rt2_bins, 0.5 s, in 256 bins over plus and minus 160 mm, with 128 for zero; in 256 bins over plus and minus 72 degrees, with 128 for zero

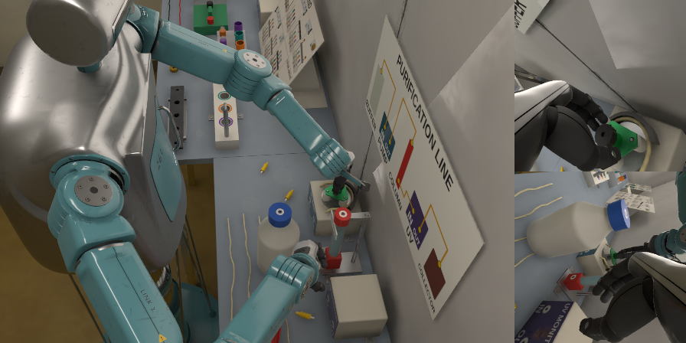R 430 -203 179, 47 -4 -88, 8 100 0, 36, tips 15 21 125, 21 72 126, 4 71 125. L 528 67 143, 0 0 -100, -45 -89 0, 36, tips 15 -21 124, 21 -72 125, 4 -72 126. Base. Camera 252 -710 1146, 6 64 -77, 100 -8 1

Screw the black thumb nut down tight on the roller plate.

0 128 128 128 128 128 128 161 128 128 128 128 128 128 128 128 128 128 128 128 128 128 128 185 128 124 128 128 130 129 129 132 128 128 128 128
